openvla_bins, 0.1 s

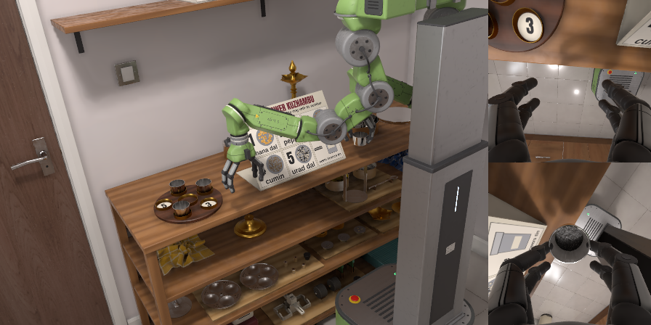R 451 -99 1813, 10 89 45, 88 13 -46, 51, tips 18 -33 147, 18 34 148, -18 41 146, -18 -41 147. L 0 65 1578, 9 89 44, 83 -31 46, 99, tips 18 58 147, 18 -58 147, -18 -58 146, -18 58 146. Base. Camera 883, -9 -89 -45

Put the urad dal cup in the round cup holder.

128 128 127 128 127 128 73 128 128 128 128 128 128 128 128 128 128 128 128 128 128 128 128 128 128 202 128 128 128 128 128 128 128 128 128 128 128 128 128 128 128
